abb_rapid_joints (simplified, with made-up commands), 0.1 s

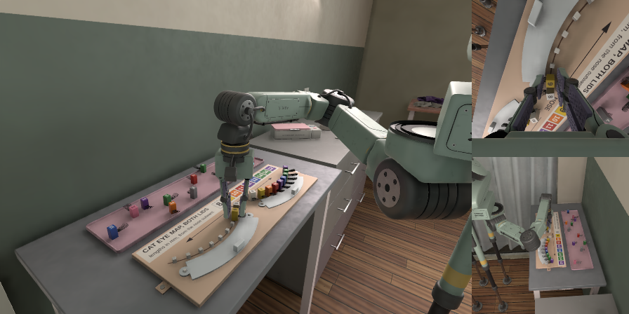R joints 52 99 -75 130 -73 95 -41, 565 90 38, -1 0 -100, 86 51 0, 24. Torso joints 556. Base. Camera 243 509 391, 56 -74 -38, -79 -61 1
MoveAbsJ [51.9,99.2,-74.9,129.8,-72.8,95.2,-40.6], v10, fine, tool0;
g_MoveTo 23.6;
Set_torso [556.0];
Set_base [0.0,0.0,0.0];

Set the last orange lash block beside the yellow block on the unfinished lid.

MoveAbsJ [51.6,100.1,-73.3,128.8,-71.2,96.1,-40.7], v80, fine, tool0;
Set_base [-0.1,0.0,0.0];
